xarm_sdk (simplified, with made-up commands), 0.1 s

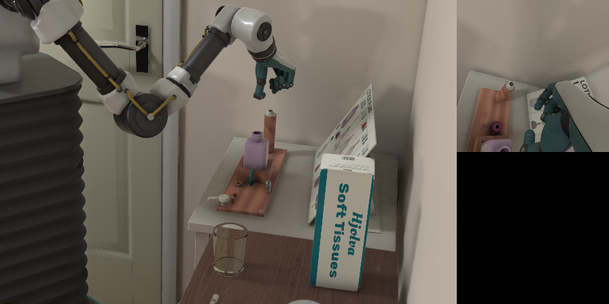R 563 -282 201, -1 0 -100, 97 26 -1, 21, tips 16 22 106, 17 72 107, 6 44 74, -10 40 66, -21 39 59. Base. Camera -581 -1589 823, 56 72 -41, 80 -60 4
arm.set_servo_cartesian([562.9, -281.9, 200.5, -179.6, -0.3, 104.8])
arm.set_gripper_position(186)
arm.move_thumb(16.3, 21.6, 106.5)
arm.move_index(16.9, 71.6, 107.2)
arm.move_middle(6.1, 43.8, 73.9)
arm.move_ring(-9.9, 40.0, 65.8)
arm.move_little(-21.2, 39.1, 59.3)
base.move(0.0, 0.0, 0.0)

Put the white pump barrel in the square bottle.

arm.set_servo_cartesian([600.6, -247.3, 181.6, -179.9, 0.0, 109.8])
arm.set_gripper_position(170)
arm.move_thumb(17.1, 22.8, 106.8)
arm.move_index(17.5, 69.1, 107.6)
arm.move_middle(6.9, 43.8, 74.4)
arm.move_ring(-9.9, 40.1, 65.4)
arm.move_little(-21.1, 39.1, 59.0)
base.move(-0.1, 0.0, 0.0)
